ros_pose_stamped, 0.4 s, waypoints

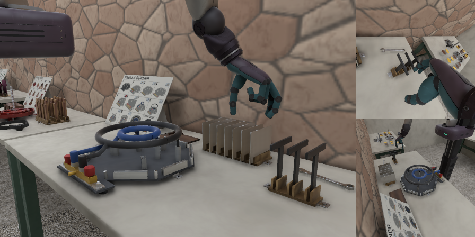R 503 -258 1048, 0 5 -100, 57 -82 -4, 71, tips 15 4 125, 24 88 125, 6 91 125, -10 40 66, -21 39 60. Base. Camera -110 -638 1189, 67 71 -22, 72 -69 -2
pose: {position: {x: 0.5035, y: -0.2576, z: 1.0485}, orientation: {x: -0.953, y: -0.301, z: -0.009, w: 0.025}}
gripper: {position: 0.0713}
thumb: {thumb_x: 0.0153, thumb_y: 0.0035, thumb_z: 0.1246}
index: {index_x: 0.0236, index_y: 0.0884, index_z: 0.1254}
middle: {middle_x: 0.0064, middle_y: 0.0912, middle_z: 0.1253}
ring: {ring_x: -0.0101, ring_y: 0.0401, ring_z: 0.0662}
little: {little_x: -0.0214, little_y: 0.0389, little_z: 0.0599}
base: {forward: 0.0000, left: 0.0000, turn_left: 0.000}

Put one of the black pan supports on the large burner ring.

pose: {position: {x: 0.5697, y: -0.2916, z: 1.0286}, orientation: {x: -0.998, y: -0.056, z: -0.002, w: 0.004}}
gripper: {position: 0.0352}
thumb: {thumb_x: 0.0153, thumb_y: 0.0210, thumb_z: 0.1245}
index: {index_x: 0.0236, index_y: 0.0676, index_z: 0.1253}
middle: {middle_x: 0.0063, middle_y: 0.0710, middle_z: 0.1253}
ring: {ring_x: -0.0101, ring_y: 0.0401, ring_z: 0.0667}
little: {little_x: -0.0212, little_y: 0.0386, little_z: 0.0595}
base: {forward: -0.0001, left: 0.0003, turn_left: 0.000}
